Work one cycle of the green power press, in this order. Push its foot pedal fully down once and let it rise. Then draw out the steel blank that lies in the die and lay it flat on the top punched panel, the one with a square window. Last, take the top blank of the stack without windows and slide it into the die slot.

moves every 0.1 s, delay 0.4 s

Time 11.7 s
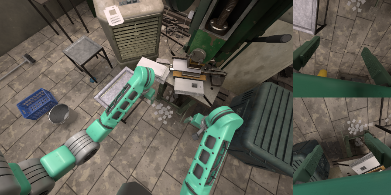C569 R570657269500600500418500557104e531615185 L499661315500600500582500443104e438619247 E535569

hold
R500506494500498500500 L495494504502500499500
R501514485499495500495 L488484511504500497500
R501525474498492499500 L478473518506500495500
R502533466497490499496 L472465523508500494500
R502538461497488499500 L469461525510500494500
R503539459497487499496 L468459527510500494500
R503540459497487499500 L468460527510500494500
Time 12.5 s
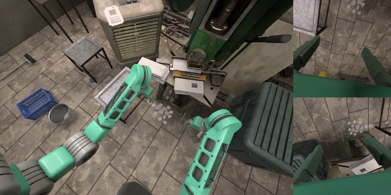C569 R571662264501600499415501552099e530617181 L495655319504600505582500443104e435619245 E535569

R503540459496487498497 L469460527510500494500
R502539459496487498500 L473465522509500495500
R502539460497487498496 L478471518507500496500
R503539459497487499500 L486482512504500497500
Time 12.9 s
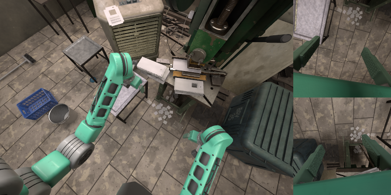C569 R571678247502600495407504536092e524621168 L482639330513597518582500443104e432618244 E535569

R503539459497487499497
R503539459497487499500 L499498501
R503539459497487498497
R503539459497487498500
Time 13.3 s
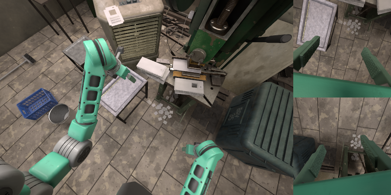C569 R573696229506599491402507516083e517623158 L473627338520594527582500442104e430617245 E535569

R503538460497488498496
R503539460496488499500
R503539460496487498497
R503539460497487498500
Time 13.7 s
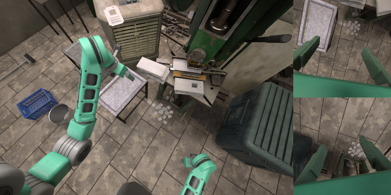C569 R574711212510599488400509498078e510623151 L473626338520594528582500443104e430616245 E535569

R503539459497487498496
R503539460497487499500
R503538461497487499497
R503537461497488498500
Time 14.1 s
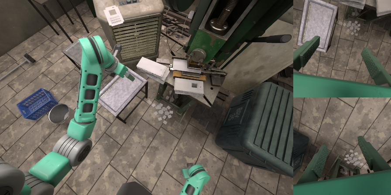C569 R575725198513598486402511482072e504624148 L473627337519594528582500443104e430616245 E535569

R503537462497488498500
R503532467497489498500
R503524474497491499500
R502515483498495499500
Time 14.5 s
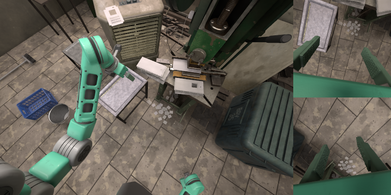C569 R576743180518597484408511462066e500625151 L473627337519594528582500443104e430617245 E535569

hold
hold
R501500500
hold
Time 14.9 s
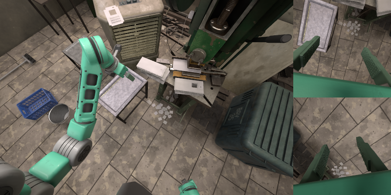C569 R577752171520596483413510453066e499627156 L473627337519594528582500443104e430617245 E535569

B500500501
B503498506
B507494516
L501500501 B511489527
B515486538
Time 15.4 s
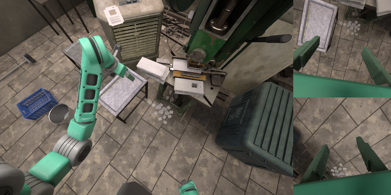C569 R577752171521596483413511453066e499627156 L473627337519594528582500443104e430617245 E535569

B520483548
B523480555
B526477562
B529477568
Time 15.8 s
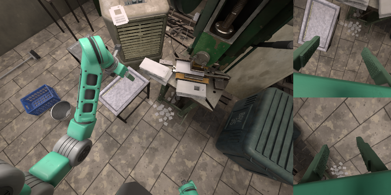C569 R577752171521596483413511453066e499627156 L473627337520594528582500443104e430616245 E535569

R500500501 B533484574
B537489576
B539489578
B538486578
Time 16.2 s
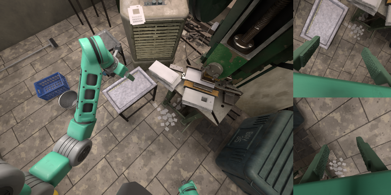C569 R577752170521596483413511453066e499627156 L473627337520594528582500443104e430616245 E535569

B537483577
B534481572
B531480567
B528480563
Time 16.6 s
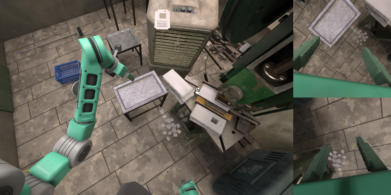C569 R577752171521596483413511453066e496627154 L473627338520594528582500443104e430617246 E535569

B524481555
B519483546
B515486537
B511490527
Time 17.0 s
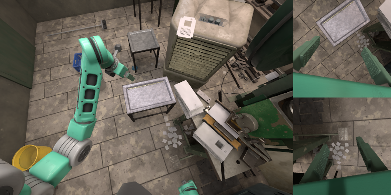C569 R577752171521596483413511453066e499627156 L473627338520594528582500443104e430617245 E535569

B505495516
B501499506
hold
hold
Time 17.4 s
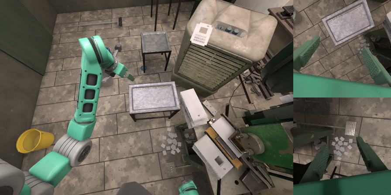C569 R577752171521596483413511453066e498627156 L473627338520594528582500443104e430617245 E535569

hold
hold
hold
E498499
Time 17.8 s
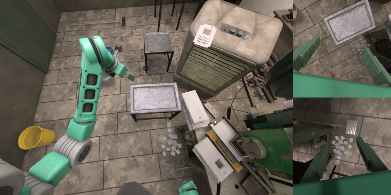C569 R577752171521596483413511453066e499627156 L473627338519594528582500443104e430617245 E535569

E484496
E458489
E426481
E396472
E371466
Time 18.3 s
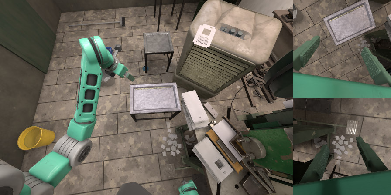C568 R579752173521596484414511450066e502627156 L469627336518594528584500446104e430617243 E533568

E354461
E345459
E346459
E357462
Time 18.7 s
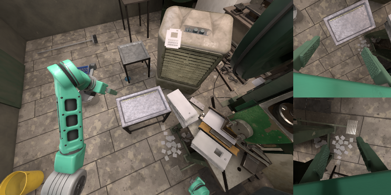C562 R598753205526596493439511421066e533628160 L436628315507594533598500481104e434618214 E511562

E377467
E405475
E439484
hold
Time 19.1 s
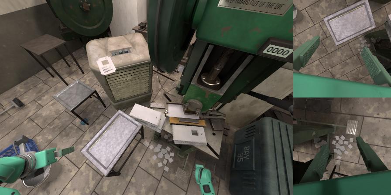C552 R598756269525596511501511401066e575630193 L402630255485594530589500546104e464620174 E473552

hold
hold
hold
hold
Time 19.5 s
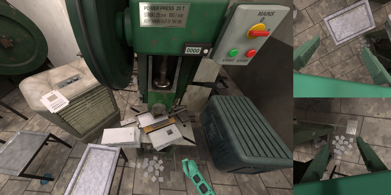C547 R582757297520596518534511406066e585632218 L401632219476594523569500572104e486622164 E454547

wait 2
R500501500 L500501500
R500503500e500503500 L500503500e500503500
R500507500e500507500 L500507500e500507500
R500510500e500511499 L500510500e500511500
R500513500e500514499 L500514500e500514500
R500517500e500517500 L500517500e500518500
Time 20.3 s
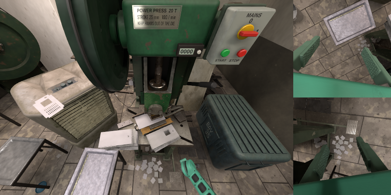C547 R581757298519596518535511407066e585632219 L402632218475594523568500573104e487622163 E453547

R500520500e500520500 L500520500e500520500
R500524500e500522501 L500523500e500522500
R500526500e499524502 L500527500e501524499
R500528500e499525503 L500528500e502525499
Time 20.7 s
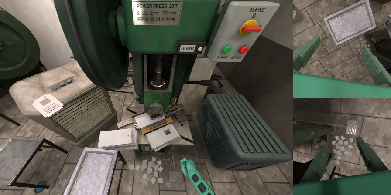C547 R581757298519596518535511407066e585633219 L402632218475594523568500573104e487623163 E453547

R500526500e500525501 L500526500e501525499
R500525499e500524500 L500524500e500525500
R500524500e500523500 L500524500e500524500
R500524500e500524500 L500524500e500524500
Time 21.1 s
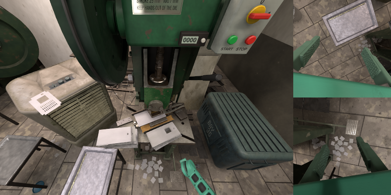C547 R581758298519596518535511407066e585633220 L402633218475594523568500573104e488623163 E453547

R500522500e500524499 L500523500e500524500
R500522500e500523499 L500523500e500524500
R500523500e500523500 L500523500e500523500
R500523500e500523500 L500522500e500522500
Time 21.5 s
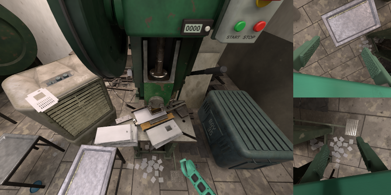C547 R581759298519596518535511407066e585632220 L402633218475594523568500573104e488622163 E453547

R500523500e500523500 L500523500e500523500
R500522500e500523499 L500522500e500523500
R500524500e500524500 L500524500e500524500
R500524500e500524500 L500524500e500524500
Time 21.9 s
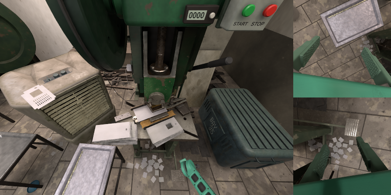C547 R581759298519596518535511407066e585632220 L402633218475594523568500573104e488622163 E453547

R500523500e500523500 L500524500e500524500
R500524500e500523500 L500524500e500524500
R500523500e500523500 L500523500e500523500
R500524500e500523500 L500524500e500523500
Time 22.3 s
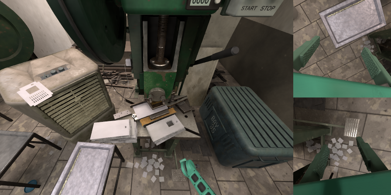C547 R581759298519596518535511407066e585633220 L402633218475594523568500573104e488623163 E453547

R500522500e500523499 L500522500e500523500
R500524500e500523500 L500524500e500523500
R500522500e500523500 L500522500e500523500
R500522500e500522499 L500522500e500522500
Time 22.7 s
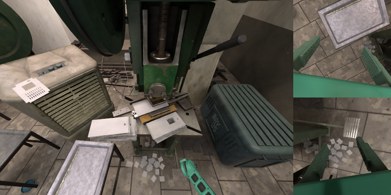C547 R581759298519596518535511407066e585633220 L402633218475594523568500573104e488623163 E453547

R500522500e500522499 L500522500e500522500
R500523500e500523500 L500523500e500523500
R500523500e500523500 L500523500e500523500
R500523500e500523500 L500523500e500523500
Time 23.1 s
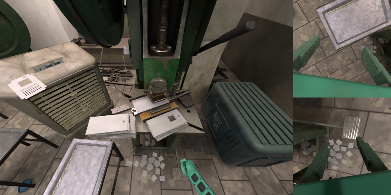C547 R581759298519596518535511407066e585633220 L402633218475594523568500573104e488623163 E453547

R500523500e500523500 L500523500e500523500
R500522500e500523499 L500522500e500523500
R500522500e500523500 L500522500e500523500
R500523500e500523500 L500523500e500523500
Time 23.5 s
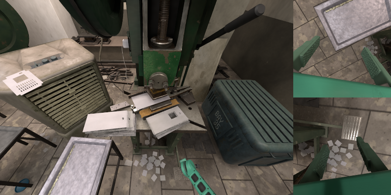C547 R581759298519596518535511407066e585633220 L401633218475594523568500573104e488623163 E453547

R500523499e500523500 L500523500e500523500
R500522500e500522500 L500522500e500523500
R500522500e500522500 L500522500e500522500
R500522500e500522500 L500522500e500522500
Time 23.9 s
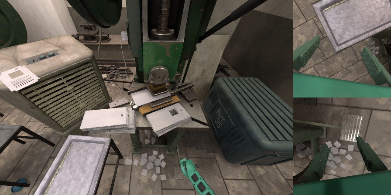C547 R581759298519596518535511407066e585632220 L402633218475594523568500573104e488622163 E453547

R500522500e500522499 L500522500e500522500
R500520500e500522498 L500520500e499521500
R500517500e501520497 L500517500e498520501
R500513500e501516497 L500513500e499516501
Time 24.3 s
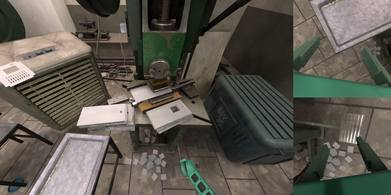C547 R581759298519596518535511407066e585632220 L402633218475594523568500573104e488622163 E453547

R500510500e500512498 L500510500e499511500
R500507500e500507500 L500506500e500506500
hold
L500501500
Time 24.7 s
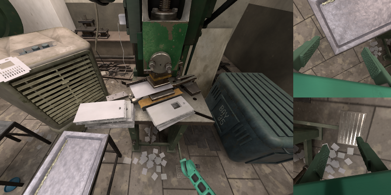C547 R581757298519596518535511407066e585633219 L402632218475594523568500573104e487623163 E453547

hold
hold
hold
R500502500e500502500 L500503500e500503500
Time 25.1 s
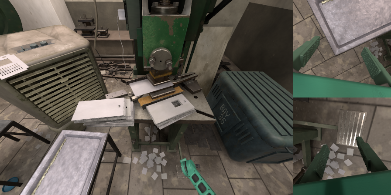C547 R581757298519596518535511407066e585632219 L402632218475594523568500573104e487622163 E453547

R500508500e500508500 L500509500e500509500
R500517500e500516501 L500517500e500516500
R500525500e499522503 L500524500e501521499
R500527500e499523503 L500526500e501524499
R500525500e500523502 L500525500e501523499
R500522500e500522500 L500522500e500522500
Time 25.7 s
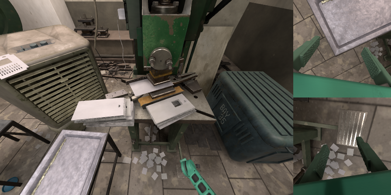C547 R581757298519596518535511407066e585633219 L402632218475594523568500573104e487623163 E453547

R500521500e500522499 L500521500e500522500
R500521500e500522499 L500521500e500522500
R500517500e501520497 L500517500e499520501
R500510500e501514496 L500510500e498514501
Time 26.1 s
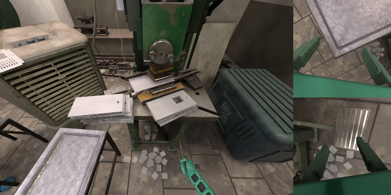C547 R581759298519596518535511407066e585634220 L402633218475594523568500573104e488623163 E453547

L500503500
R500500500
hold
hold
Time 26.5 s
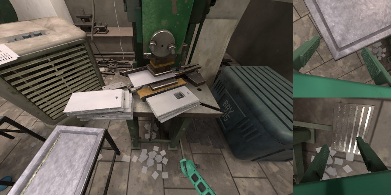C547 R581757298519596518535511407066e585632219 L402632218475594523568500573104e487622163 E453547

hold
R499512499500499500500
R499524499
R498531498500499500500
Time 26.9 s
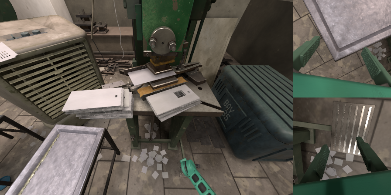C547 R581757298519596518535511407066e585632219 L402632218475594523568500573104e487622163 E453547

R498531500
R499530500500499500500
R500529500
R500533501
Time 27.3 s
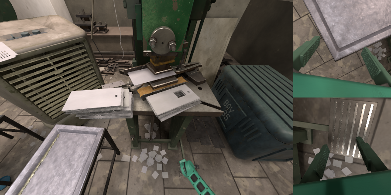C547 R580766298519596519536511407066e584634224 L402632218475594523568500573104e487622163 E453547

R500533501
R500528501
R500522500
R500519500
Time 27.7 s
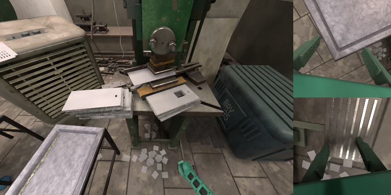C547 R580775298520597517537508407064e582637233 L402632218475594523568500573104e487622163 E453547

R500518500
R500514500
hold
hold
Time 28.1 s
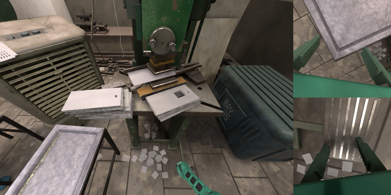C547 R580781298520597516537507407063e579639241 L402632218475594523568500573104e487622163 E453547

R500510500
R500511500
R500511500
hold
hold
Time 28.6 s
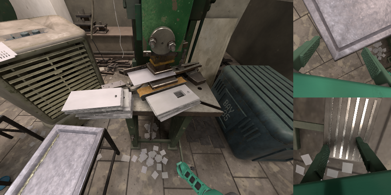C547 R580783298520597516537508407063e579639243 L402632218475594523568500573104e487622163 E453547

R500511500
R500512500
hold
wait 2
R500498500504496499500
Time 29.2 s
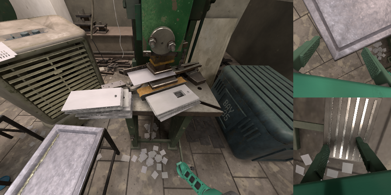C547 R580783298519597516537508407063e579639243 L402632218475594523568500573104e487622163 E453547

R500482501505491498500
R500467502506488497500
R501461503507486497500
R501458505507485497500
R500457507507485496496
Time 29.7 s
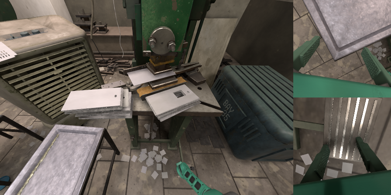C547 R580781297520596517540508409064e581638236 L402632218475594523568500573104e487622163 E453547

R498455508507484494500
R493451507506484491489
R489450505506483490500
R486450506506483489491
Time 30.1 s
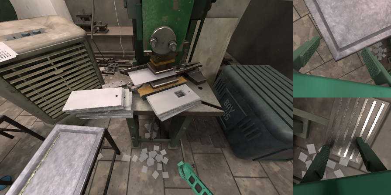C547 R579763298520595525557509418066e587633220 L402632218475594523568500573104e487622163 E453547

R486450506505483489500
R486449508505483488495
R486449507505483488500e530490503
R484450507505484489495e530495503
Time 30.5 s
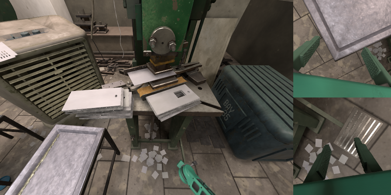C547 R576744300524590537574507434053e598626213 L402632218475594523568500573104e487622163 E453547

R484450506505484489500e529498505
R484449506505483488495e526497508
R484449506505483488500e524496510
R484450506505483488495e521496511
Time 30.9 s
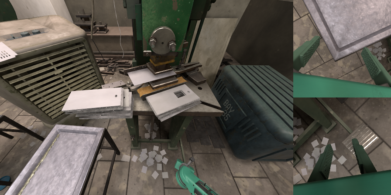C547 R570724303528582549588498453044e609622213 L402631218475594523568500573104e487622163 E453547

R484450506505484489500e519497511
R483449506505484488495e515496511
R483450506505483488500e514498512
R483452505505483488495e512497511
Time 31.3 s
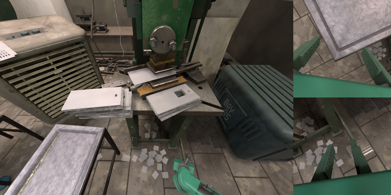C547 R563701305527573563596484477033e619620217 L402631218475594523568500573104e487621163 E453547

R483453505505484489500e511498510
R483453505505484489495e509499509
R483455505505484489500
R482455505505484488495
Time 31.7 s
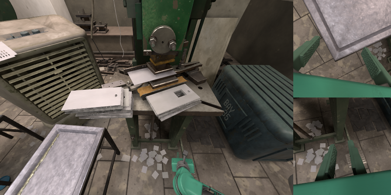C547 R557684307523566572596472495026e625619221 L402631218475594523568500573104e487621163 E453547

R483457505505484488500
R482456505505484488500
R481452505506487488500
R479447505507490488500
